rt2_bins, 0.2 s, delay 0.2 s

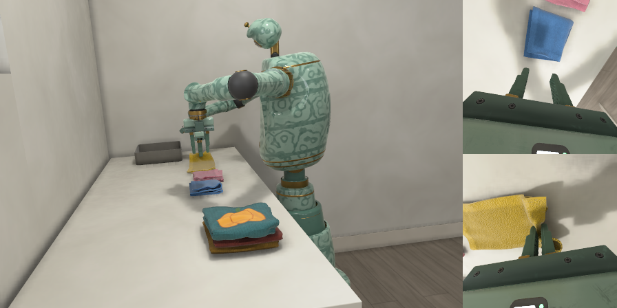R 469 -225 845, -5 13 -99, 23 -96 -14, 8. L 369 316 980, 0 0 -100, -97 -23 0, 41. Base. Camera 102 1774 1282, 10 -97 -22, -99 -9 -6

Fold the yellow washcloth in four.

0 127 140 142 122 126 128 245 128 128 128 128 128 128 160 128 128 128
